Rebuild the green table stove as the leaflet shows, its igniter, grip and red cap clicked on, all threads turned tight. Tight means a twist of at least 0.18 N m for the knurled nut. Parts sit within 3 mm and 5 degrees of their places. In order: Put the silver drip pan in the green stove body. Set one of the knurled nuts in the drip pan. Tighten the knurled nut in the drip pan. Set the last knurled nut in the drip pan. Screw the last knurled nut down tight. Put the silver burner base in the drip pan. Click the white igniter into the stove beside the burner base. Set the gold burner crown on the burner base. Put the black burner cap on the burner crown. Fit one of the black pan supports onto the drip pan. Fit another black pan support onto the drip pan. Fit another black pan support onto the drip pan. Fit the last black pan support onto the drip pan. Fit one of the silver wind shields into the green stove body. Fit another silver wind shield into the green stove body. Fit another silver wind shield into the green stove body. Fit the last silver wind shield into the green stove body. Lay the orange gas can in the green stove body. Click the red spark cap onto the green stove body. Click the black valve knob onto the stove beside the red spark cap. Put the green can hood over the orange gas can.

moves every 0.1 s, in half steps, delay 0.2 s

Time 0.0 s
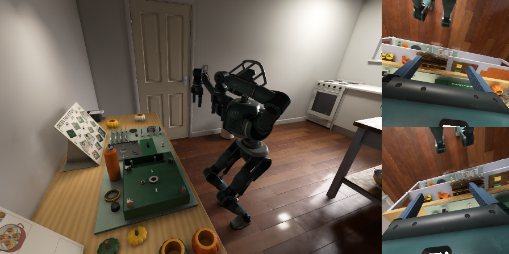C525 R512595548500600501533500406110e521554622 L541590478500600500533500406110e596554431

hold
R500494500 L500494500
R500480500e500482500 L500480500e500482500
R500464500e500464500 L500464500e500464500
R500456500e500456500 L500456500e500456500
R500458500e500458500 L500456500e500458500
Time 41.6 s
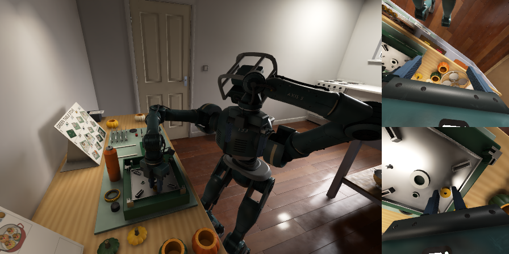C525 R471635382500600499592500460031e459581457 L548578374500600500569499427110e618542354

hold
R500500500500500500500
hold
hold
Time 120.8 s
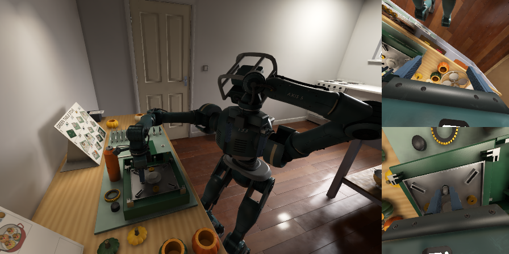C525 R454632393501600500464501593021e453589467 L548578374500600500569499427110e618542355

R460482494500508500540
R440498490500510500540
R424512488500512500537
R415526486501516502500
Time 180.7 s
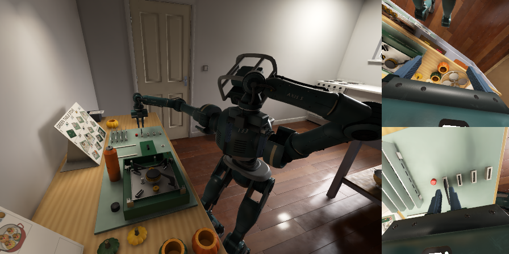C525 R411636531501600500593499536019e480598554 L548578374500600500569499427110e618542355

hold
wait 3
R502510499
R502520499
R500530500501500502500
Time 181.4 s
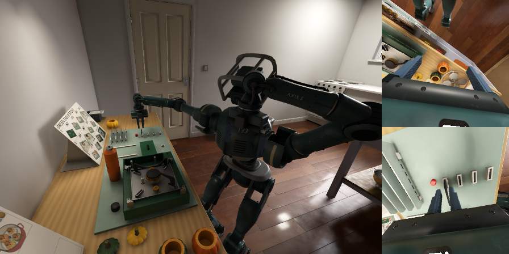C525 R411636531501600500593499536019e480598554 L548578374500600500569499427110e618542355

R500536500
R502532499
R502522499
R500512500
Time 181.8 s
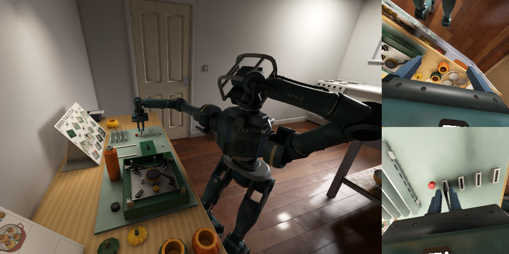C525 R411643531500600501593500536019e482598555 L548578374500600500569499427110e618542355

R500504500
hold
R500500500502498499482
hold
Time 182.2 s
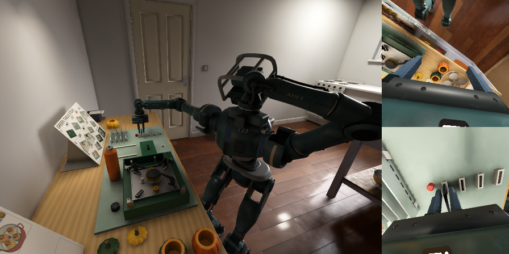C525 R411646531500600500593500536019e482598555 L548578374500600500569499427110e618542355

R500500500500500500500
hold
hold
hold
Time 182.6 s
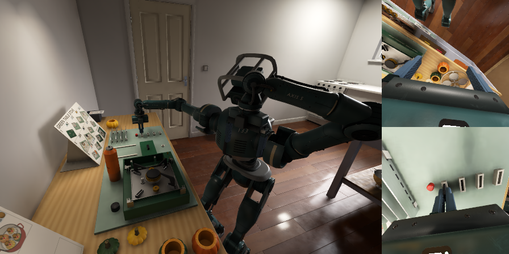C525 R411646531500600501593499537005e482598555 L548578374500600500569499427110e618542355

R500488500
R499476498
R502466495500498500500
R503462488500494500500
R508466470500488500500
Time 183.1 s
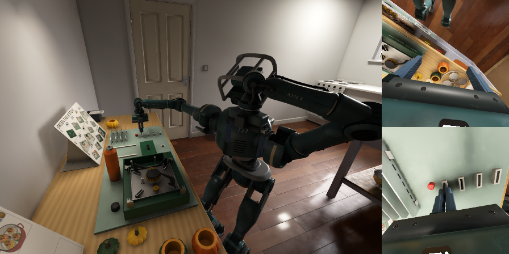C525 R411643531500600501593500537005e482598555 L548578374500600500569499427110e618542355

R513470452500484500500
R519472432500476500500
R523474417500470500500
R526476407500468500500
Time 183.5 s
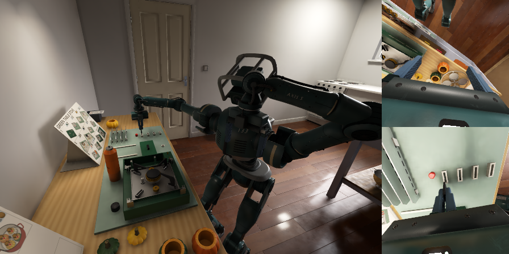C525 R413636524500600501590500544005e480597554 L548578374500600500569499427110e618542355

R525476405499466498500
R526478407499464498500
R525480410498462501500
R524482414498462501500
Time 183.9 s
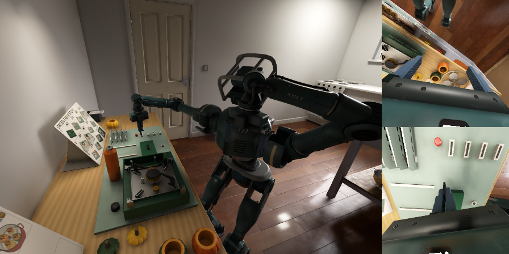C525 R418630505500600501576500564005e475596550 L548578374500600500569499427110e618542355

R525482416499464498500e466486460
R523482417499464498500e466480459 Le501496497
R522482418500464500500e469478457
R521482420500464500500e468484453
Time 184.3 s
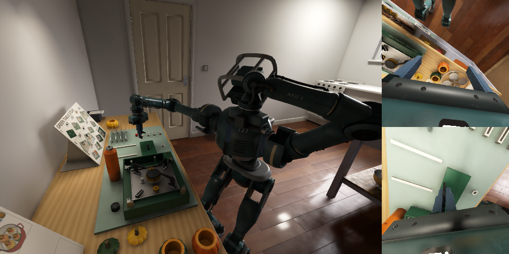C525 R424626485500600501555500584005e467595542 L548577375500600500569499427110e618542355

R523482421500464500500
R523484421498464501500
R521484422498464501500
R521484422500464500500
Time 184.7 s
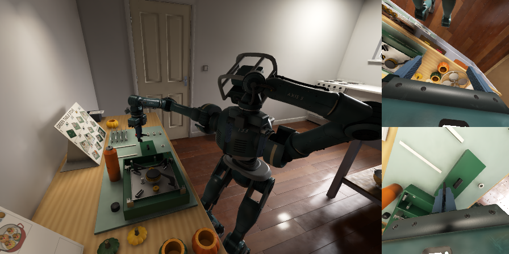C525 R428623469500600501533499594005e460591532 L548578374500600500569499427110e618542355

R521482422500464500500
R522482424500464500500
R522484424499464498500
R521484422497464499500
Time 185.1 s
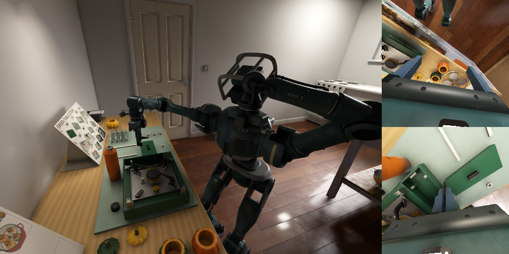C525 R434618450499600501502499600005e454587518 L548578374500600500569499427110e618542355

R521482422498464501500e492470435
R523482421500464500500e498460433
R523482421500464500500
R522482419498464501500
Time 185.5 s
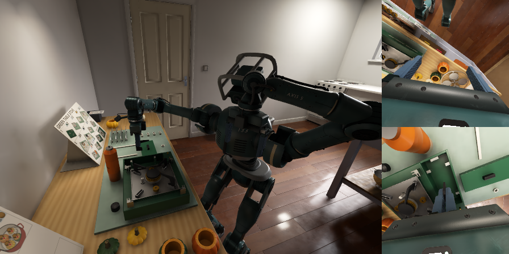C525 R439615433500600500474500596005e451583503 L548578374500600500569499427110e618542355

R522484419498464501500e509470428
R523482417500464500500e516466424
R524480414498464501500e518476419
R525486411498464501500
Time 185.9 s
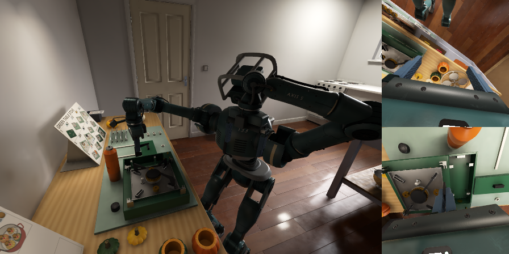C525 R444611415500600500448500585005e452576487 L548578374500600500569499427110e618542355

R525492410500464500500
R526500409500466500500
R526512413498468501500
R519526427498472501500
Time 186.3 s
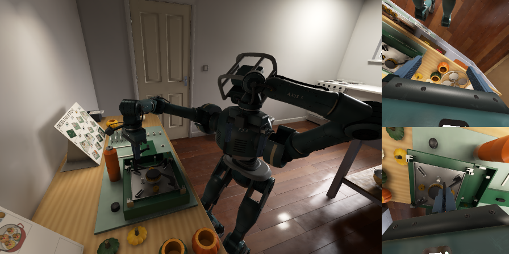C525 R449608395501600500426500568005e457572467 L548578375500600500569499427110e618542355

R514540443498476501500
R508550461498480501500
R505554478500482500500
R502544490500488500500
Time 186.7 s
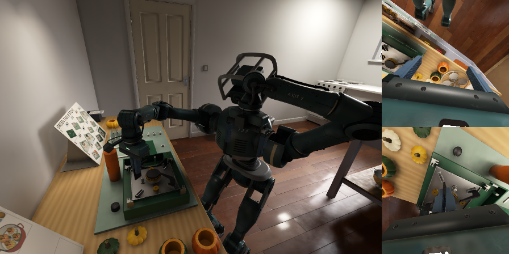C525 R454614379501600500413501550005e463575452 L548578374500600500569499427110e618542355

R501532497500494500500
R500518500
R500508500
hold
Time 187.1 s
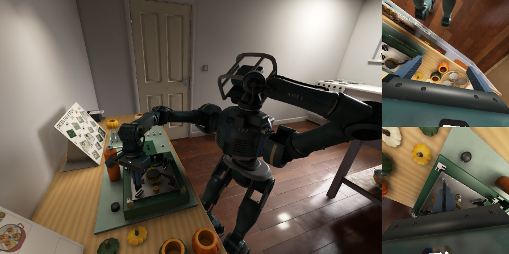C525 R455623375501600500409501541005e463580449 L548578374500600500569499427110e618542355

hold
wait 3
R500502500499498503500
R500504500
R501504502
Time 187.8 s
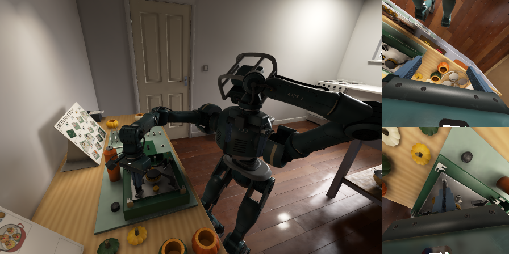C525 R455624375501600500409501541005e463580449 L548578374500600500569499427110e618542355

R500504500
R500504500
R500506500
R500506500
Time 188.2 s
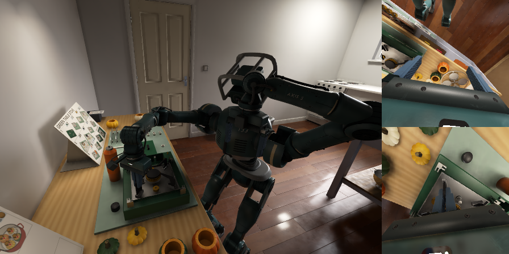C525 R455625375500600499408500540005e463580450 L548578374500600500569499427110e618542355

R500506500
hold
hold
hold
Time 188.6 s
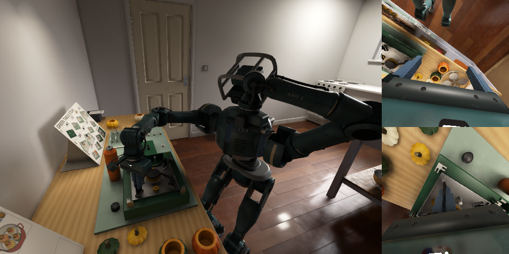C525 R455627375500600499408500540005e463581450 L548578374500600500569499427110e618542355

R500506500
R500512500
R500514500
R500510500
R500506500
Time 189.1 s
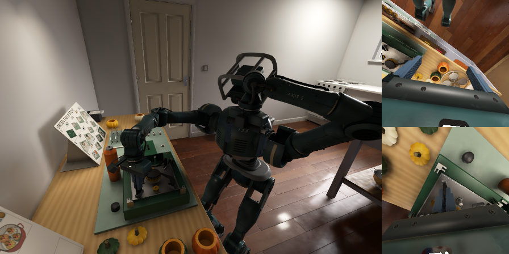C525 R455628375500600499408500540005e462582450 L548578374500600500569499427110e618542355

hold
hold
hold
R500500500498500501510
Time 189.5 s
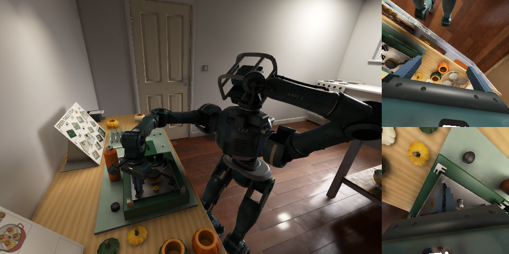C525 R455630375500600499408500540005e462583450 L548578374500600500569499427110e618542355

hold
R500498500500500500500
hold
hold
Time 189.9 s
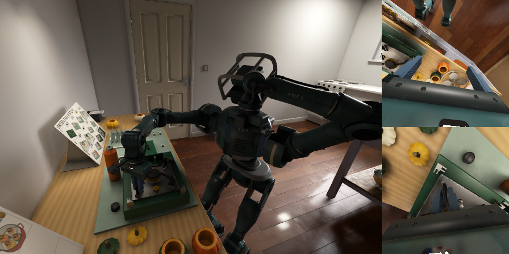C525 R455630375499600499408500540015e462583451 L548578375500600500569499427110e618542355

hold
R500492500
R500480500
R500464500
R501454502
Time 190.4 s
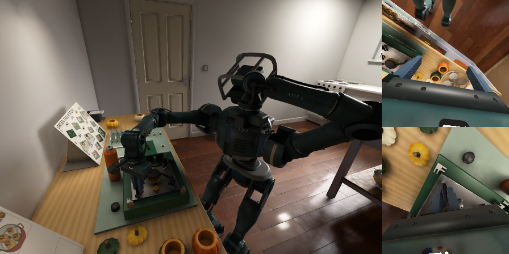C525 R455629375499600499408500540015e462582451 L548578374500600500569499427110e618542355

R501444502
R500444500
R502466499
R502490499
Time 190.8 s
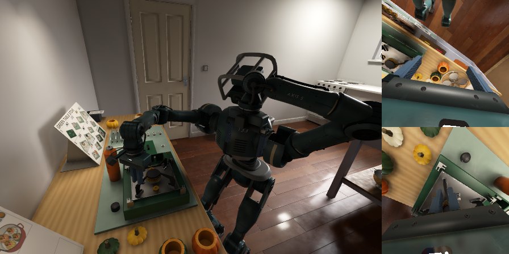C525 R455619376499600499408500540015e464578450 L548578374500600500569499427110e618542355

hold
hold
hold
B498496506
B494490517
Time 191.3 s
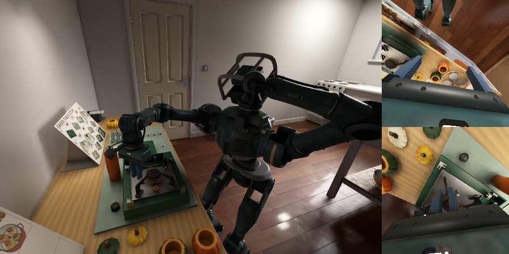C525 R455615375499600499408500540015e465575449 L548578374500600500569499427110e618542355

B490483528
B486477538
B483472546
B482468552
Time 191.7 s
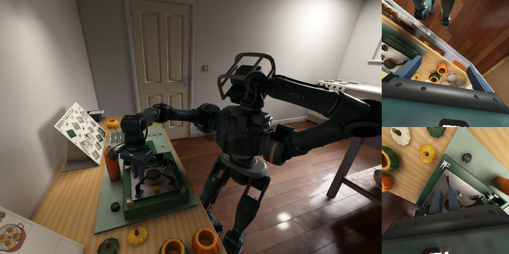C525 R458615374499600499407500536015e464575448 L551578378500600500572500431110e622542361

B481466555
R498500501 B481466556
B481467554
B483470550
